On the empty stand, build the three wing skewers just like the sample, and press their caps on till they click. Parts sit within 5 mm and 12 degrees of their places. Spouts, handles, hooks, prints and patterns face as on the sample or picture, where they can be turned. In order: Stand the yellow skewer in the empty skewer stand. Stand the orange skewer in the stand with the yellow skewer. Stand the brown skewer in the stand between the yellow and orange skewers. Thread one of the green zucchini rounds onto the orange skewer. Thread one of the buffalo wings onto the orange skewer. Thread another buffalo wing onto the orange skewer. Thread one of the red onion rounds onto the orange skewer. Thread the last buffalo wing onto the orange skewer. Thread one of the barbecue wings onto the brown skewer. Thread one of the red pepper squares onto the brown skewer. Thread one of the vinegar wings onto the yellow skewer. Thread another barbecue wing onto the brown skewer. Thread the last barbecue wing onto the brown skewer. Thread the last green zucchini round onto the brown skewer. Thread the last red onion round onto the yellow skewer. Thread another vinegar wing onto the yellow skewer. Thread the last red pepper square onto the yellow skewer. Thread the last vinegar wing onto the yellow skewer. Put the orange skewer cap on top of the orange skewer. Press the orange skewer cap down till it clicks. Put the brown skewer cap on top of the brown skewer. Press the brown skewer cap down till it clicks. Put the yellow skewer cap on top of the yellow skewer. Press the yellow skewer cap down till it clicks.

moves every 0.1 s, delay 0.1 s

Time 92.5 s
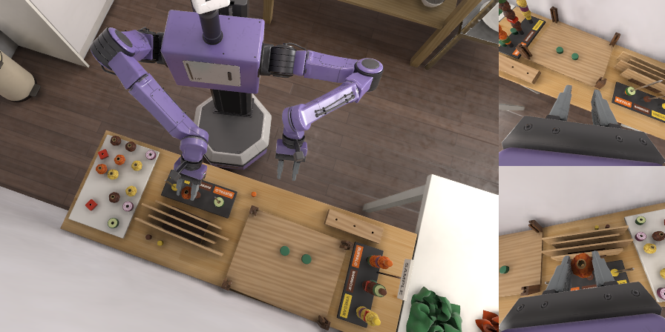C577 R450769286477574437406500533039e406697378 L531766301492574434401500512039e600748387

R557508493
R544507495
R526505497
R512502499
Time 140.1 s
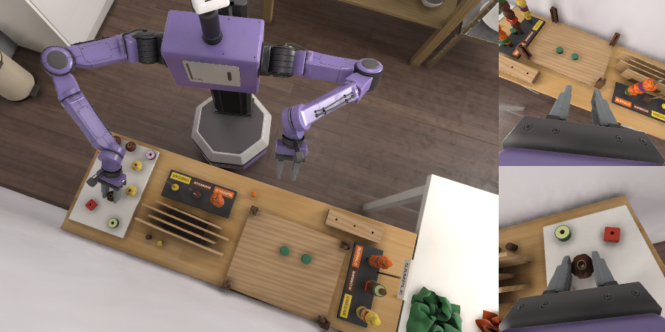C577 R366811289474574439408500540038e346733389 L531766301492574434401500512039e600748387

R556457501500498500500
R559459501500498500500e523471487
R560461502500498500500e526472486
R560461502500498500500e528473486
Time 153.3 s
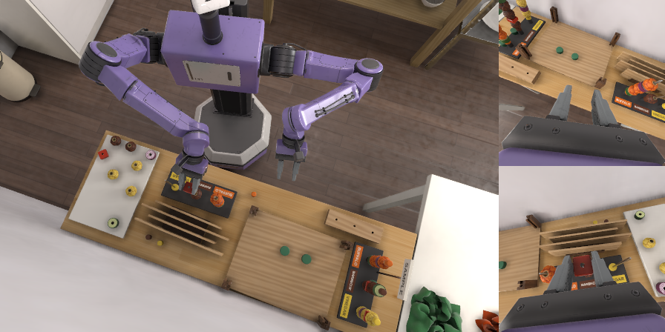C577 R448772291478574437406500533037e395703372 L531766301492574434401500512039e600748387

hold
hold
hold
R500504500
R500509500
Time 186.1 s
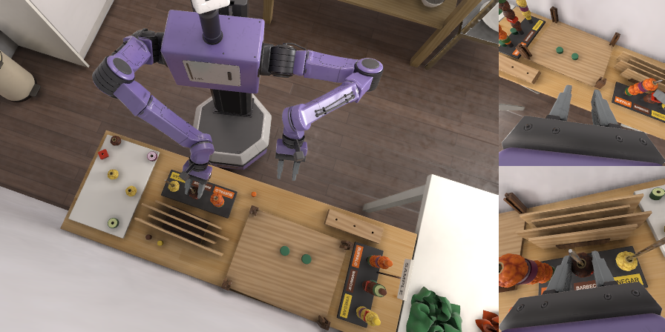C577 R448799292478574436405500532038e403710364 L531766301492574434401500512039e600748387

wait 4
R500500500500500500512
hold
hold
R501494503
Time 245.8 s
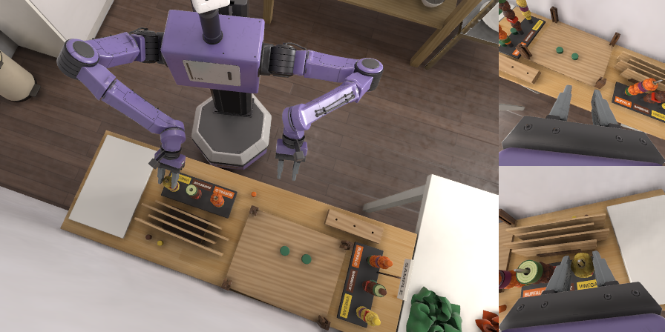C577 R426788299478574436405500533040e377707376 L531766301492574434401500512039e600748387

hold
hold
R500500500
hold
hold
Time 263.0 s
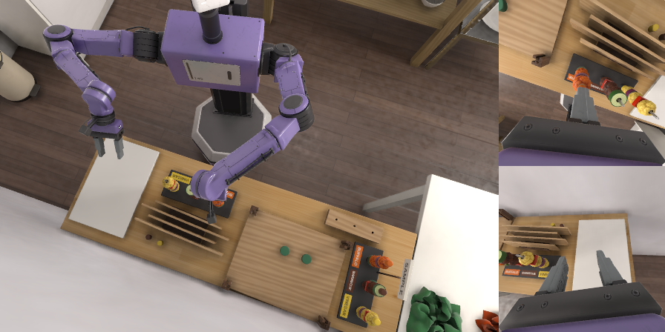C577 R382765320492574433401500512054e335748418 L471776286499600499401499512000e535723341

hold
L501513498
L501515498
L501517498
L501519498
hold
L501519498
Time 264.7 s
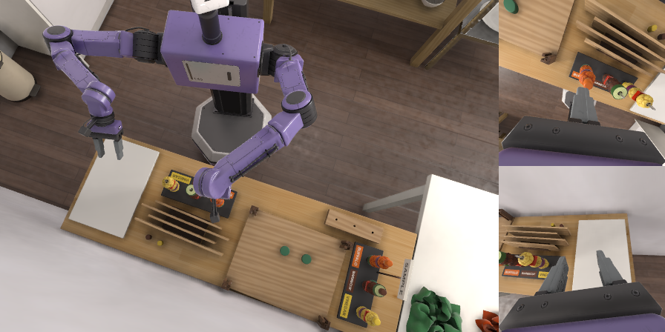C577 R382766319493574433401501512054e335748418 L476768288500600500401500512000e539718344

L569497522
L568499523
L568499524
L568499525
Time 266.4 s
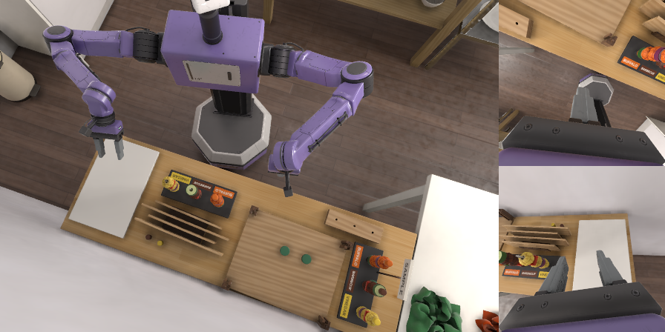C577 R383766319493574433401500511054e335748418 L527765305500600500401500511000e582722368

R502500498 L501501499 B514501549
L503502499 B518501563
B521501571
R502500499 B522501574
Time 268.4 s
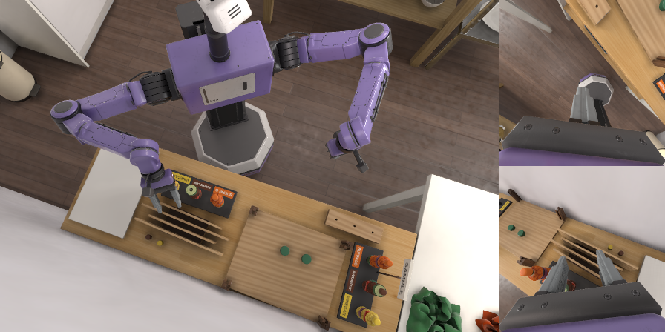C577 R434767275519574436404500471054e353748348 L573765321500600500404500471000e599722400

R479522483509494505500
R476522483514491508497
R474523481516489510495
R472524480518488510496
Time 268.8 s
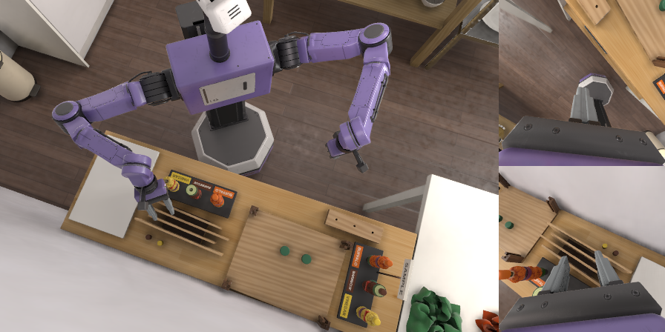C577 R428774270519581445406498465046e352751349 L573765321500600500404500471000e599722400

R470525479519488511495e510484484
R469524479519488511500e512482482
R469524479519488511496
R470523479519488510500
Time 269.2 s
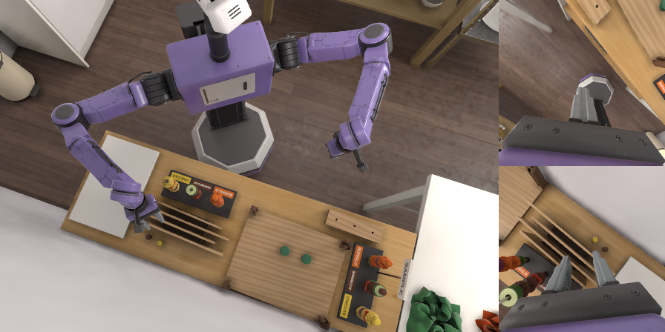C577 R418782263515593466412496452037e355746344 L573765321500600500404500471000e599722400

R471523481519488511497
R474523484519488511500
R477524486518488510500
R480529487515490508500
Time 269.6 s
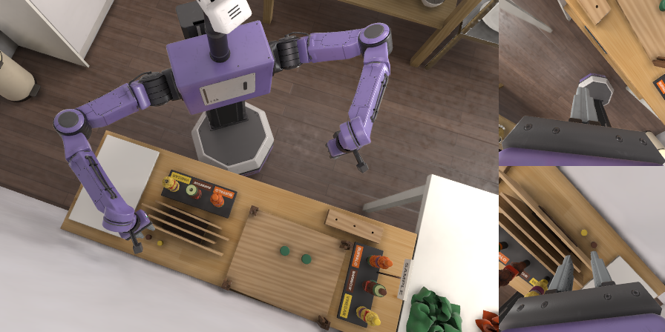C577 R409789257506599488420498440034e361739337 L573765321500600500404500471000e599722400

R482535487510493506500
R485548489
R488557491502499502500
R493556495
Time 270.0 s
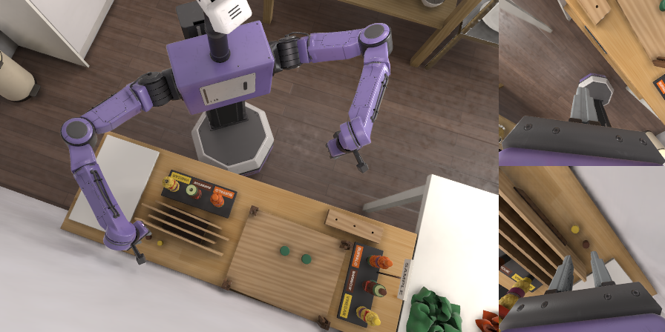C577 R404801253500600500425500434034e368737329 L573765321500600500404500471000e599722400

R496546498
R499528499
R500514500
hold
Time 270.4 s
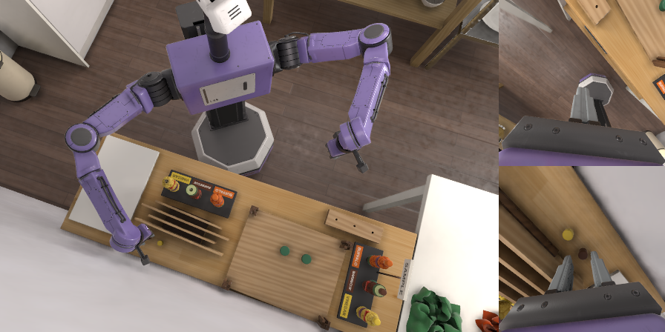C577 R402815252500600501425500434034e369741327 L573765321500600500404500471000e599722400

hold
hold
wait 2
R499509501
R497518502
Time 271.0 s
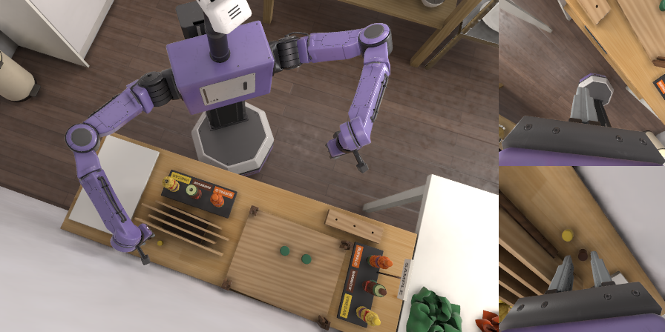C577 R402816252500600500425500434034e369742327 L573765321500600500404500471000e599722400

R497525502
R498526501
R499518500
hold
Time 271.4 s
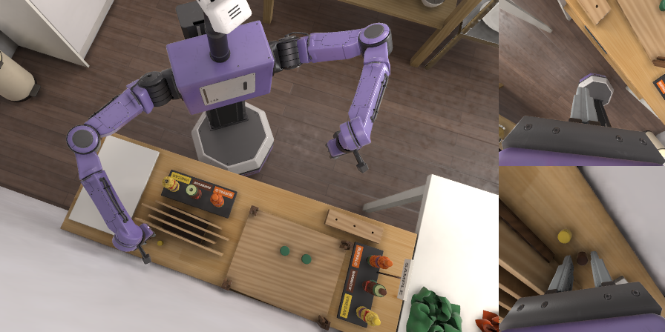C577 R402822252500600500425500434034e369744326 L573765321500600500404500471000e599722400

R500503500
R500501501500499500475
hold
R500500500
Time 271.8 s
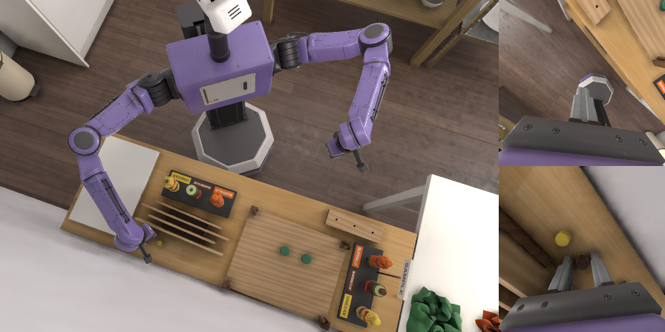C577 R402825252500600500425500434034e370744325 L573765321500600500404500471000e599722400

hold
hold
hold
R500487500e496501504
R500473500e495497506
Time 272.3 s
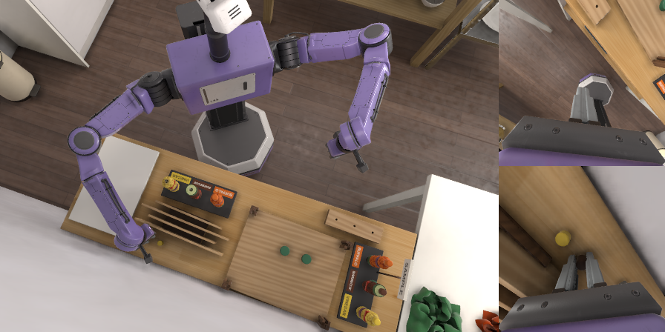C577 R402825252500600500426500433019e370744325 L573765321500600500404500471000e599722400

R502454502
R504442505
R512436511500501500500
R520437518
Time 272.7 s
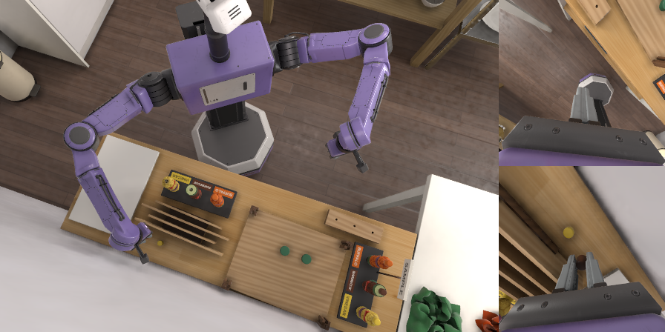C577 R402811253500600500426500433019e368742328 L573765321500600500404500471000e599722400

R530444526500502500500
R537451533501503500500
R543458538501503500500
R546462541501503500500
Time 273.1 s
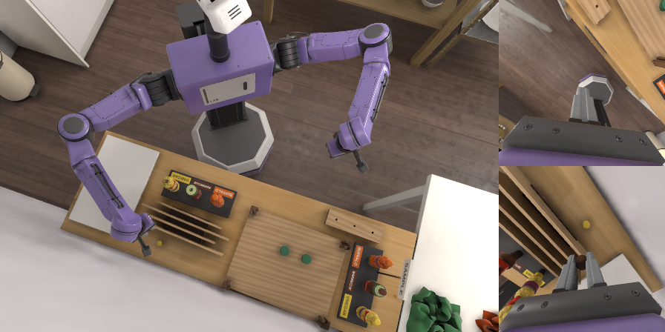C577 R411793261500600499424500435019e366736332 L573765321500600500404500471000e599722400

R548464543501503500500
R548464543501503500500e506479505
R547464543501503500500e508478504
R548466543501503500500
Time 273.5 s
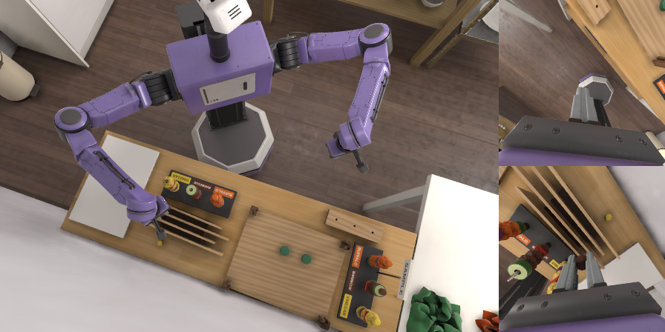C577 R426782274500600499422500437019e367730334 L573765321500600500404500471000e599722400

R549472544501503500500
R550481544
R544493540
R536503533
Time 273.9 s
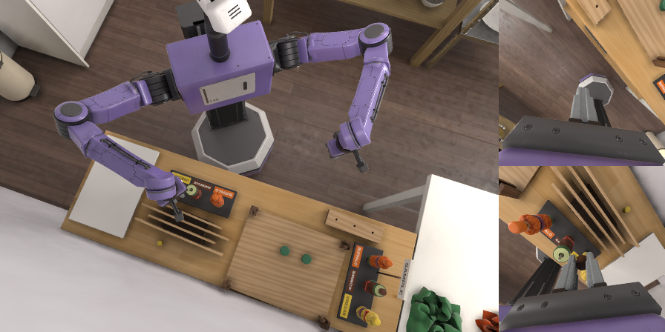C577 R441773288500600499420499440019e371722335 L573765321500600500404500471000e599722400

R522507521
R511506511500501499500
hold
R501501501
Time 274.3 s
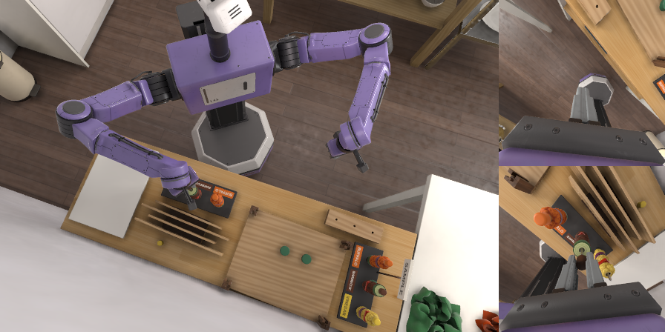C577 R448774294500600500420500440019e375718334 L573765321500600500404500471000e599722400

hold
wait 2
R501503497
R501507496
R502511496
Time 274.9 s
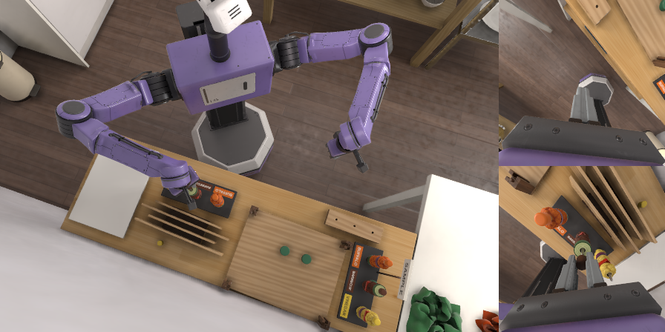C577 R448775294500600500420500440019e374718334 L573765321500600500404500471000e599722400

R501514498
R501515499
R500514500
R500510500
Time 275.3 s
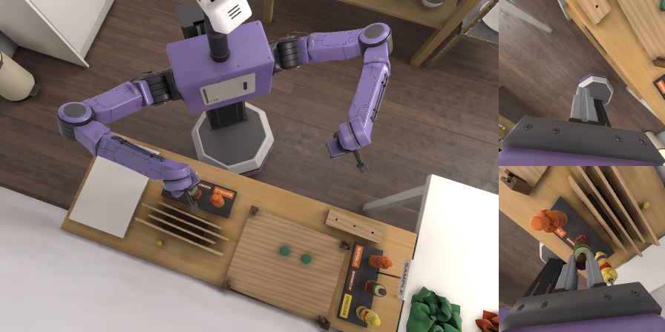C577 R449779293500600500420500440019e375719333 L573765321500600500404500471000e599722400

hold
hold
hold
R499505499
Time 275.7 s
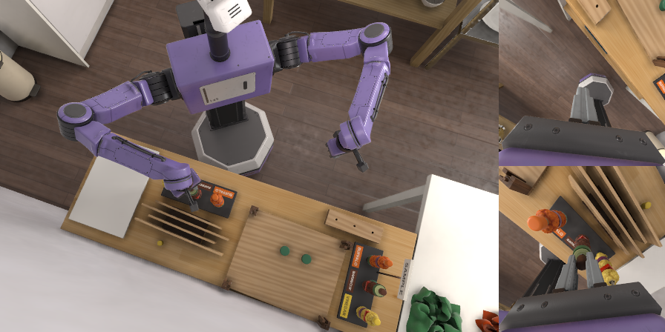C577 R449780293500600499420500440019e375720333 L573765321500600500404500471000e599722400

hold
R500501499500500500500
hold
hold
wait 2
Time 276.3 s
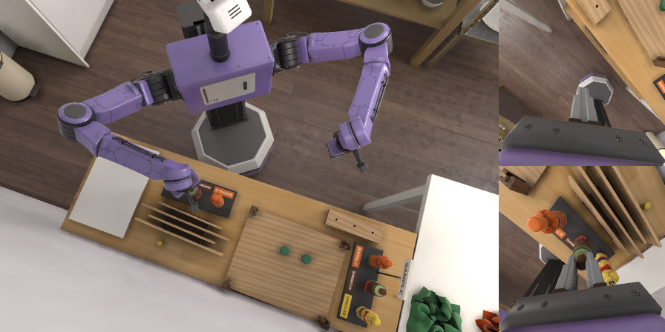C577 R449780293500600499420500440019e375720333 L573765321500600500404500471000e599722400

hold
R500500500
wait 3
R500500500500500500512
hold
hold
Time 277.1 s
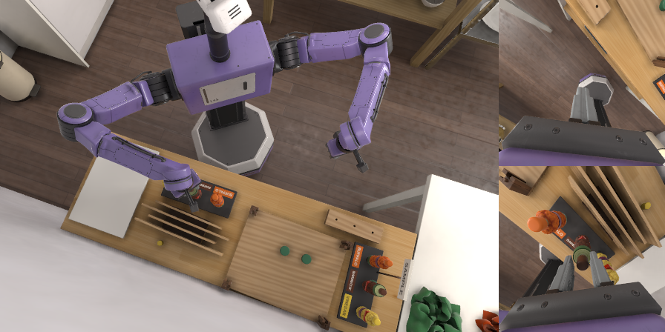C577 R449780293500600499420500440031e375720333 L573765321500600500404500471000e599722400

hold
R500498500
R499492501501500500500
R499486501
R499480501
R499480501
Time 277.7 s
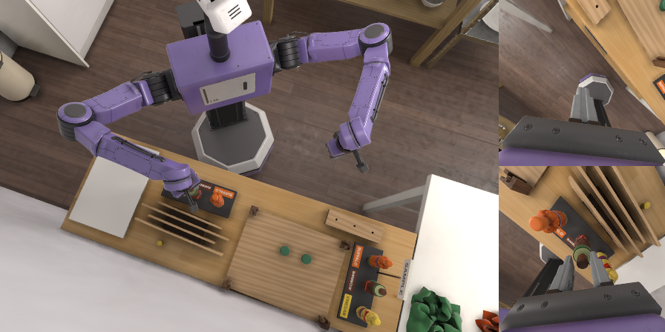C577 R449778293500600500420500440031e375719333 L573765321500600500404500471000e599722400

hold
hold
R500498500
R500499500500500500468
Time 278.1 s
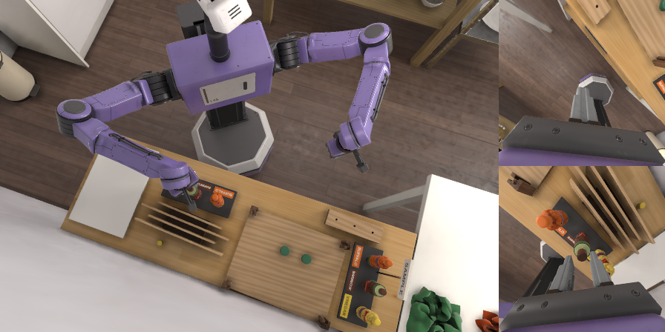C577 R449773293500600500420500440031e375717335 L573765321500600500404500471000e599722400

hold
hold
hold
hold
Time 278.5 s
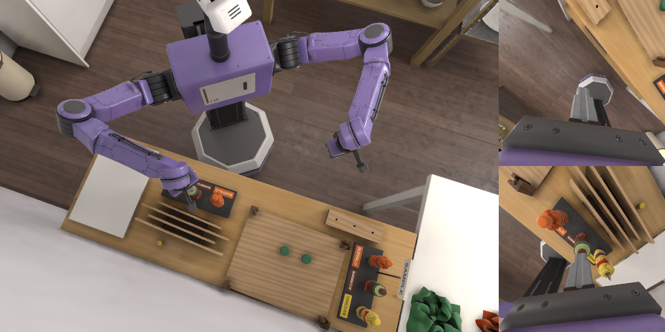C577 R449773293500600500420500440000e375717335 L573765321500600500404500471000e599722400

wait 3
R500505500
R500510500
R499514500
R499514499
R498514499
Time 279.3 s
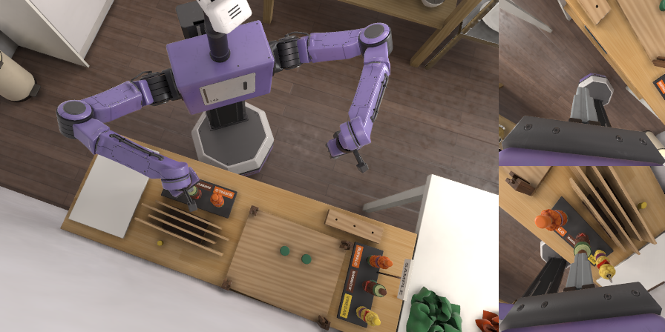C577 R449775293500600500420500440000e375718334 L573765321500600500404500471000e599722400

R498517499
hold
hold
hold
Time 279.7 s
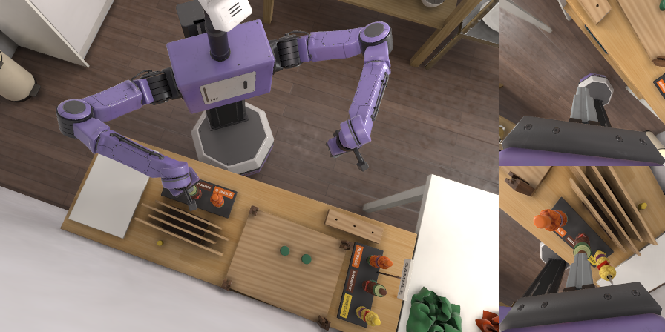C577 R449776294501600499420500440000e375718334 L573765322500600499404500471000e599722400

hold
R499504500
R498492501
R492484505
R483479506501500500510
R474488495500498500508
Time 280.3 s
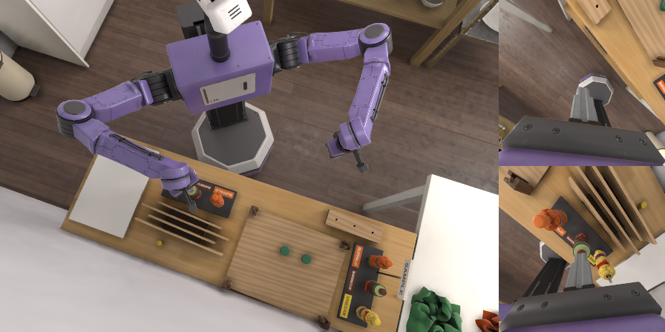C577 R448774294500600500420500440000e375718335 L573765321500600500404500471000e599722400

R467503476500496500504
R464517457500495500500
R464525446500495501506
R464528444500495501500
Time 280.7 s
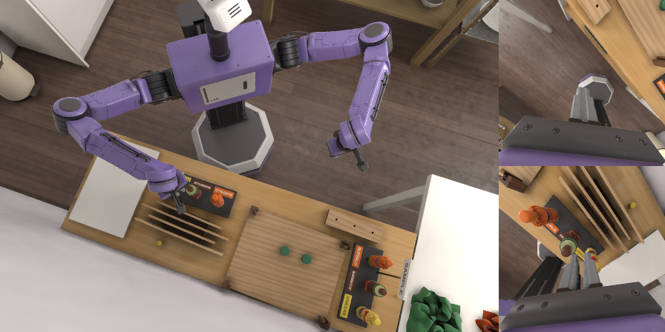C577 R439773289501600500422500438012e370721337 L573765321500600500404500471000e599722400

R465527445500495501506
R465527446499495500500e503520484
R465527446499495500507
R466529445499495500500
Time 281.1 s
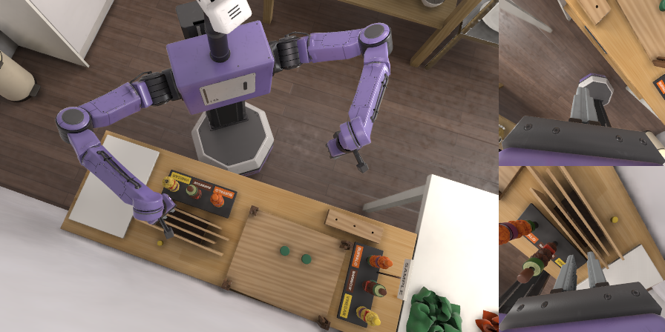C577 R428781271500600501425501434023e371727332 L573765321500600500404500471000e599722400

R466532446499495500500
R470539452499496500500
R475547460499496500500
R482556471
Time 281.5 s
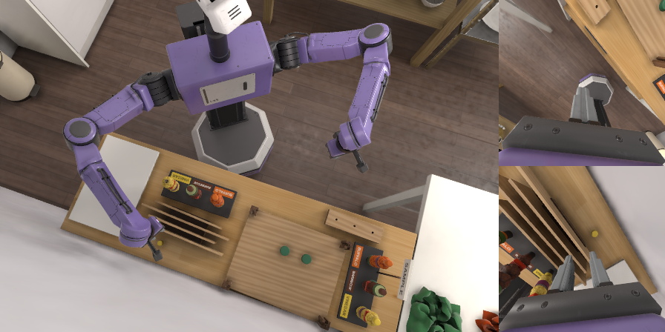C577 R418791254500600501429501430030e374732326 L573765321500600500404500471000e599722400

R489561481499499501503
R495555490
R499544496
R500527499
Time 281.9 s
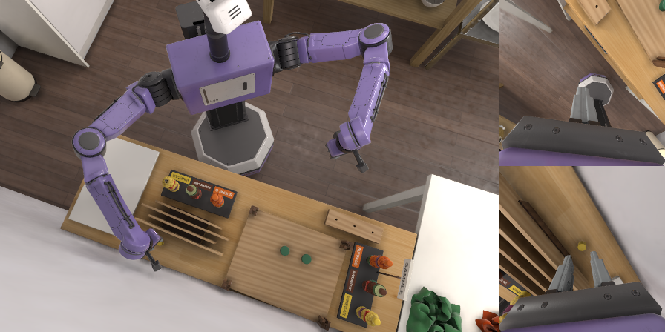C577 R413809247500600501430501428033e377739321 L573765321500600500404500471000e599722400

hold
hold
hold
hold
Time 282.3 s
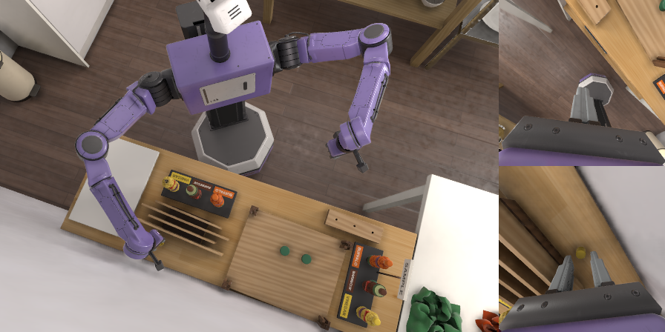C577 R413816247500600500430500429033e378741320 L573765321500600500404500471000e599722400

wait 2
R502509500
R503518500e501509497
R503526500
R501526500
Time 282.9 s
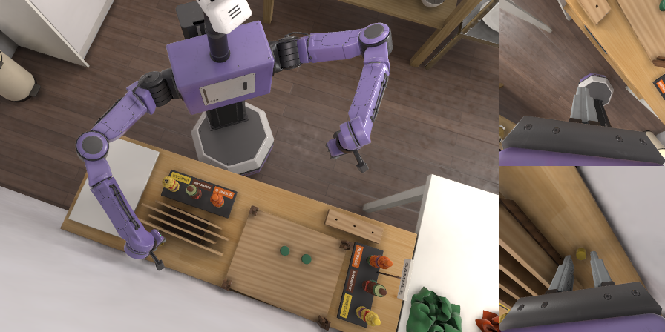C577 R413818247500600500430500429033e378741319 L573765321500600500404500471000e599722400

R500519500
R500510501
hold
R500501501500500499475
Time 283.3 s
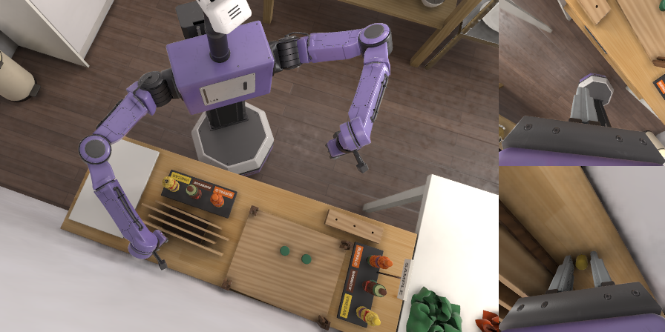C577 R413825246500600500430500429033e378744318 L573765321500600500404500471000e599722400

R500500500
hold
hold
hold
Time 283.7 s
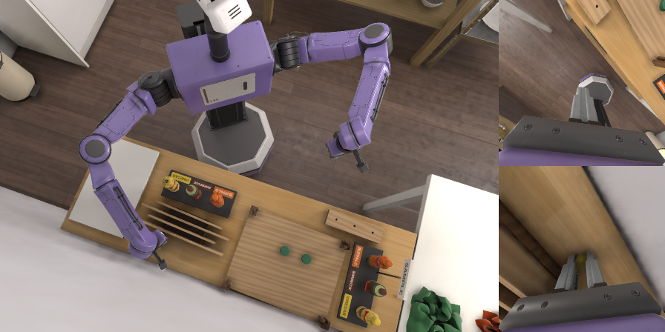C577 R413825247500600500430501429020e378745318 L573765321500600500404500471000e599722400

hold
R500485501
R500469502
R502449507
R503438514
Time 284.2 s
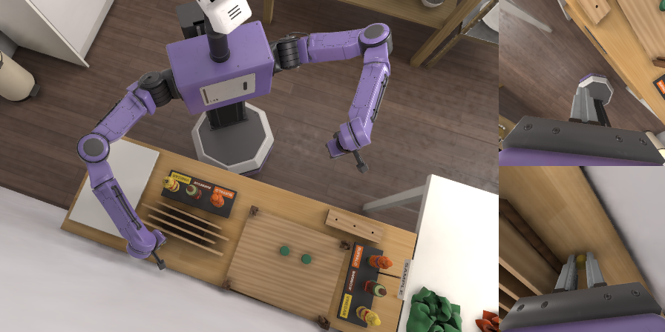C577 R413820247501600500430500429020e378743319 L573765321500600500404500471000e599722400

R506432523500501501500
R507432530500503501500e483479522
R509433536e482481524
R510435540501504500500e483484524
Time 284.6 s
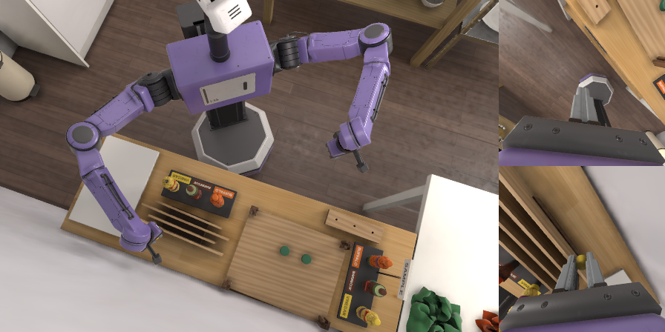C577 R415799254500600499429499430020e373736325 L573765321500600500404500471000e599722400

R511441547501504500500
R513448554501504500500
R515460562501505500500
R517471568501505500500
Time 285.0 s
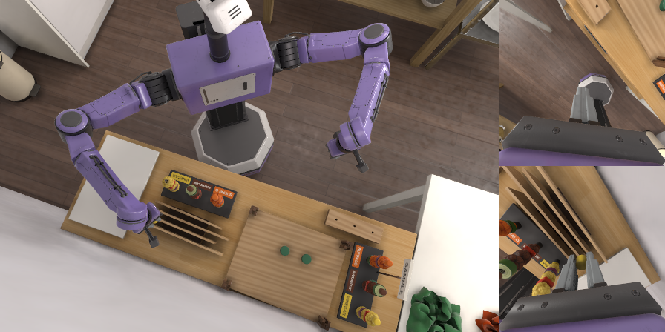C577 R419780268500600499426500433020e367732333 L573765321500600500404500471000e599722400

R517483572e479510524
R518491572e480519519
R515498563e484522513
R512501550e489518509
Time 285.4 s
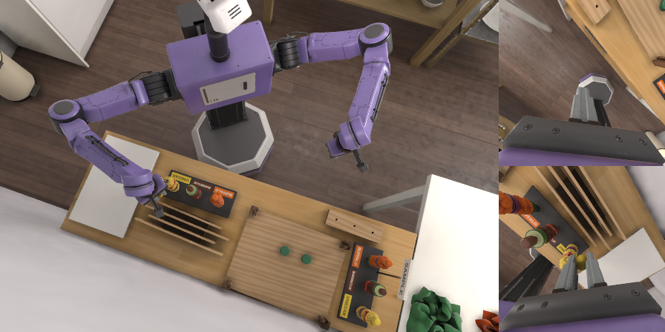C577 R424774291500600499423500436020e360734342 L573765321500600500404500471000e599722400

R507502531
R504501516
hold
hold
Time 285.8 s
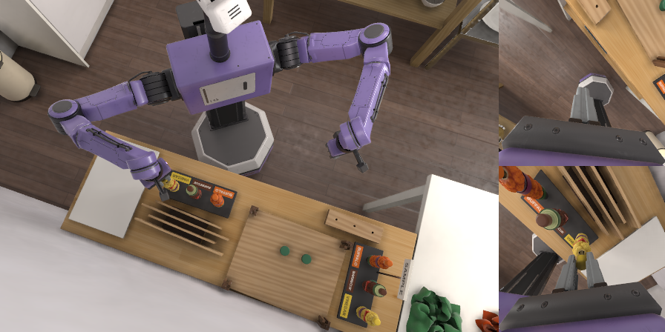C577 R426775301500600500423500436020e357738344 L573765321500600500404500471000e599722400

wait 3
R500504500
R500508501
R500512501
R500514500
